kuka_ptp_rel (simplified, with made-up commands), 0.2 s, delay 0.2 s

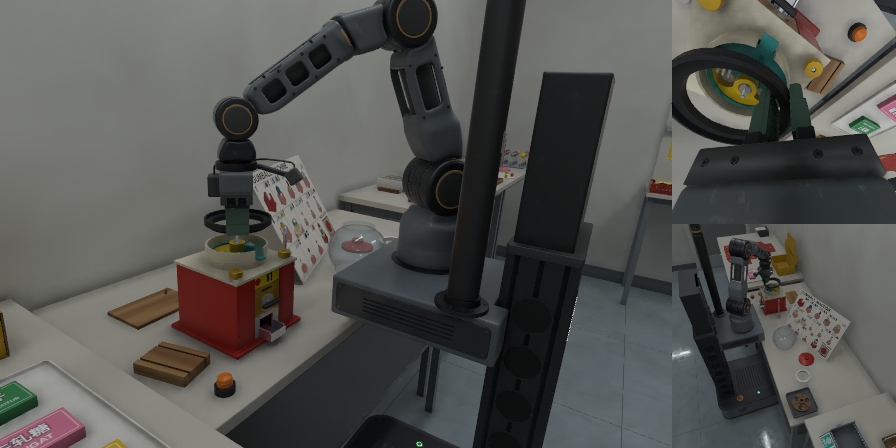R joints -51 14 113 0 53 7, 314 309 228, -1 -1 -100, -69 73 0, 16. Torso joints 475. Base. Camera -221 855 464, 50 -82 -29, -85 -53 5

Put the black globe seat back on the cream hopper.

PTP_REL {A1 0.00, A2 0.06, A3 -0.06, A4 0.00, A5 0.02, A6 0.00}
GRIP(0.0)
